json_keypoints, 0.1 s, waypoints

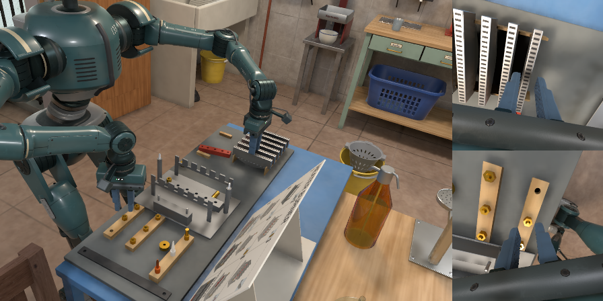R 378 -213 73, 1 1 -100, -87 -50 -1, 23. L 545 219 88, 0 0 -100, 0 -100 0, 22. Base. Camera 901 -760 759, -35 75 -56, 87 48 10
{"right": {"points": [377.6, -213.7, 192.8, 396.7, -202.3, 73.0, 359.9, -223.6, 72.7]}, "left": {"points": [544.8, 219.2, 207.6, 545.0, 198.2, 87.6, 545.0, 240.7, 87.6]}, "base": [0.0, 0.0, 0.000]}

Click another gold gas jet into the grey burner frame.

{"right": {"points": [377.7, -214.9, 183.7, 396.9, -203.9, 63.9, 360.1, -225.3, 63.6]}, "left": {"points": [545.0, 219.7, 207.3, 545.0, 198.5, 87.3, 545.0, 240.9, 87.3]}, "base": [0.1, -0.1, 0.000]}
